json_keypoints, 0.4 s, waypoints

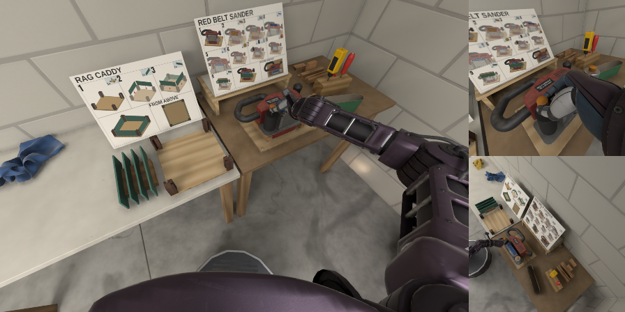R 645 -126 195, 36 62 -70, 86 -51 0, 7, tips 14 25 104, 13 53 105, 6 38 53, -9 36 47, -18 35 43. Base. Head 2 56. Camera 123 0 633, 56 2 -83, 4 -100 0
{"arm": {"points": [601.6, -200.0, 278.6, 633.1, -118.7, 195.0, 656.7, -132.6, 194.9], "thumb": [13.6, 25.4, 104.0], "index": [13.3, 53.1, 105.3], "middle": [5.9, 37.7, 52.9], "ring": [-8.9, 36.4, 47.2], "little": [-18.2, 34.8, 42.8]}, "base": [0.0, 0.0, 0.000], "head": [0.039, 0.971]}

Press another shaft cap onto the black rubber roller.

{"arm": {"points": [598.6, -198.6, 272.7, 635.7, -122.1, 187.4, 653.0, -132.2, 188.2], "thumb": [14.9, 42.7, 98.4], "index": [15.5, 34.4, 99.1], "middle": [5.9, 37.8, 53.1], "ring": [-9.0, 36.6, 47.1], "little": [-17.9, 34.8, 42.7]}, "base": [0.0, 0.1, 0.000]}
